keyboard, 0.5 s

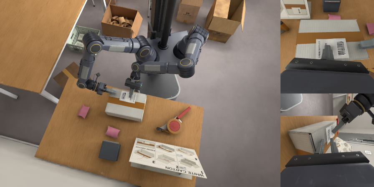R -195 1094 409, 89 42 -19, 41 -91 -9, 20. L -77 1106 388, -24 70 -67, -94 0 34, 0. Base. Camera 1226, -1 94 35, 100 1 0

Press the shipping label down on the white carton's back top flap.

R> a4 f10 w1 L> a3 w1 z70
